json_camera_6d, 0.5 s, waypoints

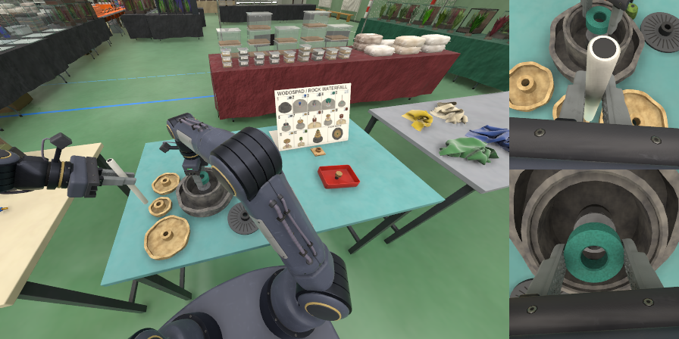R -206 30 654, 0 68 73, -2 -73 68, 54. L -365 26 496, 62 11 78, 59 59 -55, 15. Base. Head -21 47. Camera 607, 0 -68 -73
{"right": {"position": [-0.206, 0.030, 0.654], "rotation": [-1.000, 0.019, -0.015, -0.024, -0.729, 0.684], "gripper": 0.054}, "left": {"position": [-0.365, 0.026, 0.496], "rotation": [0.519, -0.800, -0.302, 0.588, 0.591, -0.552], "gripper": 0.015}, "base": [0.000, 0.000, 0.000], "head": [-0.375, 0.820]}

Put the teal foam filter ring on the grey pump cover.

{"right": {"position": [-0.208, 0.052, 0.678], "rotation": [-1.000, 0.016, -0.012, -0.020, -0.731, 0.682], "gripper": 0.047}, "left": {"position": [-0.365, 0.026, 0.496], "rotation": [0.525, -0.797, -0.299, 0.586, 0.593, -0.552], "gripper": 0.001}, "base": [0.000, 0.000, 0.000], "head": [-0.374, 0.820]}
